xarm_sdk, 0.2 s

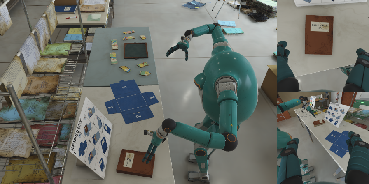R 333 -145 343, 31 89 -33, 94 -33 -2, 126, tips 0 -75 146, 12 74 147, -12 74 147. L 428 552 158, 44 -3 -90, 0 -100 3, 126, tips 0 95 132, 12 -94 134, -12 -94 134. Base. Camera 312 1395 1277, 15 -75 -64, -98 -19 -1
right.set_servo_cartesian([333.3, -144.6, 343.0, -176.0, -70.8, 66.8])
right.set_gripper_position(850)
right.move_thumb(0.0, -74.9, 145.6)
right.move_index(11.5, 73.6, 146.7)
right.move_middle(-11.5, 73.6, 146.7)
left.set_servo_cartesian([428.3, 552.4, 158.3, 177.9, -26.3, 0.9])
left.set_gripper_position(850)
left.move_thumb(0.0, 94.6, 132.4)
left.move_index(11.5, -93.8, 133.8)
left.move_middle(-11.5, -93.8, 133.8)
base.move(0.0, 0.0, 0.0)

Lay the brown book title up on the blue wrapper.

left.set_servo_cartesian([452.9, 563.7, 111.2, 179.9, -27.1, 1.4])
left.move_thumb(0.0, 94.8, 132.3)
left.move_index(11.5, -93.7, 133.9)
left.move_middle(-11.5, -93.7, 133.9)
